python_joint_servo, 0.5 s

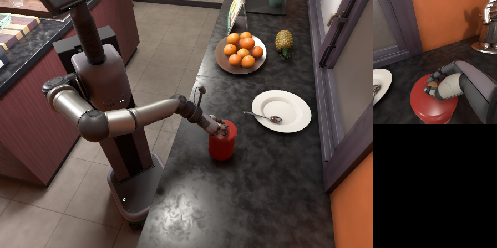R joints 104 -6 74 99 40 53 -23, 414 314 166, 1 78 -62, 99 -8 -9, 9, tips 13 26 105, 19 45 105, 5 50 105, -9 36 47. Torso joints 832. Camera 868 -97 909, -56 31 -77, 51 86 -3
arm.servo_j([1.809, -0.102, 1.299, 1.725, 0.694, 0.926, -0.398])
arm.gripper.move(0.009)
arm.move_thumb(0.013, 0.026, 0.105)
arm.move_index(0.019, 0.045, 0.105)
arm.move_middle(0.005, 0.050, 0.105)
arm.move_ring(-0.009, 0.036, 0.047)
torso.move(0.832)

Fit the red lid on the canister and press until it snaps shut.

arm.servo_j([1.794, -0.111, 1.288, 1.717, 0.675, 0.923, -0.388])
arm.gripper.move(0.000)
arm.move_thumb(0.012, 0.036, 0.101)
arm.move_index(0.019, 0.042, 0.104)
arm.move_middle(0.005, 0.043, 0.102)
